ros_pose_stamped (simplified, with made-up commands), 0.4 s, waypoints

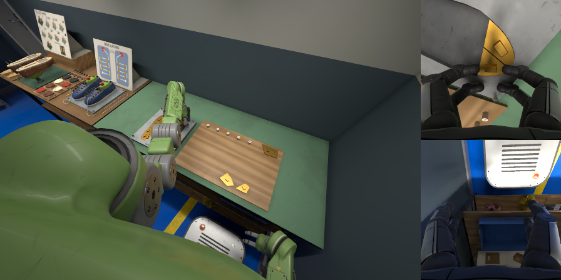R 189 -187 686, 0 0 -100, 0 100 0, 126, tips 18 -74 147, 18 74 147, -18 74 147, -18 -74 147. L 581 464 840, 1 -7 -100, 91 41 -2, 34, tips 19 25 130, 18 -26 130, -18 -19 130, -18 19 130. Base. Head 27 54. Camera 97 34 1535, 52 26 -81, 46 -89 0
right_pose: {position: {x: 0.1893, y: -0.1874, z: 0.6859}, orientation: {x: 0.000, y: -1.000, z: 0.000, w: 0.001}}
right_gripper: {position: 0.1261}
right_thumb: {thumb_x: 0.0184, thumb_y: -0.0739, thumb_z: 0.1467}
right_index: {index_x: 0.0184, index_y: 0.0737, index_z: 0.1467}
right_middle: {middle_x: -0.0184, middle_y: 0.0737, middle_z: 0.1467}
right_ring: {ring_x: -0.0184, ring_y: -0.0737, ring_z: 0.1467}
left_pose: {position: {x: 0.5810, y: 0.4636, z: 0.8399}, orientation: {x: 0.543, y: 0.839, z: -0.027, w: 0.021}}
left_gripper: {position: 0.0341}
left_thumb: {thumb_x: 0.0188, thumb_y: 0.0246, thumb_z: 0.1300}
left_index: {index_x: 0.0184, index_y: -0.0255, index_z: 0.1303}
left_middle: {middle_x: -0.0184, middle_y: -0.0191, middle_z: 0.1302}
left_ring: {ring_x: -0.0184, ring_y: 0.0189, ring_z: 0.1302}
base: {forward: 0.0000, left: 0.0000, turn_left: 0.000}
head: {pan: 0.473, tilt: 0.951}

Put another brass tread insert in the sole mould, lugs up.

right_pose: {position: {x: 0.1893, y: -0.1874, z: 0.6859}, orientation: {x: 0.000, y: -1.000, z: 0.000, w: 0.000}}
right_index: {index_x: 0.0184, index_y: 0.0736, index_z: 0.1467}
right_middle: {middle_x: -0.0184, middle_y: 0.0736, middle_z: 0.1467}
right_ring: {ring_x: -0.0184, ring_y: -0.0736, ring_z: 0.1467}
left_pose: {position: {x: 0.5829, y: 0.4491, z: 0.8622}, orientation: {x: 0.525, y: 0.850, z: -0.027, w: 0.022}}
left_gripper: {position: 0.0208}
left_thumb: {thumb_x: 0.0187, thumb_y: 0.0184, thumb_z: 0.1306}
left_index: {index_x: 0.0184, index_y: -0.0187, index_z: 0.1303}
left_middle: {middle_x: -0.0184, middle_y: -0.0174, middle_z: 0.1304}
left_ring: {ring_x: -0.0184, ring_y: 0.0171, ring_z: 0.1303}
base: {forward: 0.0000, left: -0.0001, turn_left: 0.000}
